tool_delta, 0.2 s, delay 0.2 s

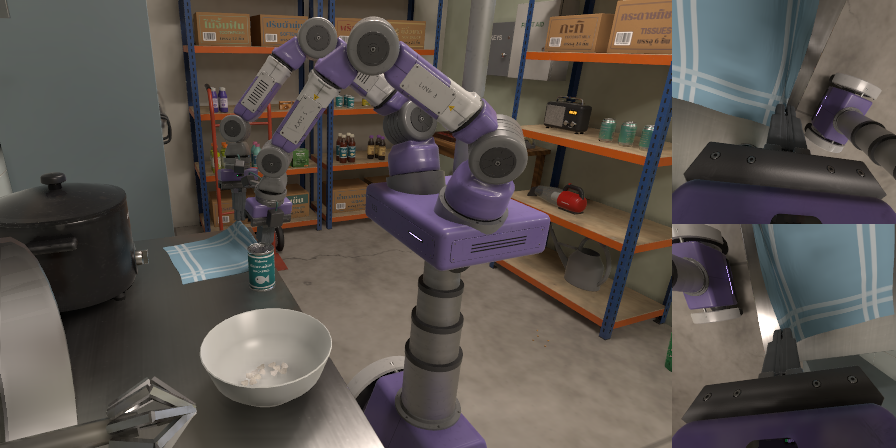R -246 418 1130, 3 98 -20, -90 -6 -43, 1. L -162 440 984, -16 98 13, 83 7 55, 2. Camera 480, 1 36 93, 100 -2 0

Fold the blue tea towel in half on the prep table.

R512539457493500499499 L511463447506500501498
